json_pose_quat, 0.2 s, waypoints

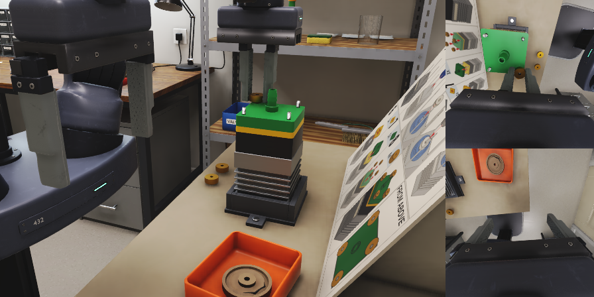R 450 -189 176, 0 0 -100, 9 -100 0, 110. L 476 103 163, 0 0 -100, -99 -10 0, 21. Camera 691 -430 301, -42 83 -37, 89 46 0
{"right": {"position": [0.450, -0.189, 0.176], "rotation": [0.001, -0.999, -0.046, 0.002], "gripper": 0.110}, "left": {"position": [0.476, 0.103, 0.163], "rotation": [0.000, 0.742, -0.671, 0.001], "gripper": 0.021}}

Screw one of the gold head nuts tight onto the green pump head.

{"right": {"position": [0.450, -0.190, 0.177], "rotation": [0.000, -0.999, -0.046, 0.002]}, "left": {"position": [0.475, 0.103, 0.162], "rotation": [0.001, 0.543, -0.840, 0.001], "gripper": 0.000}}
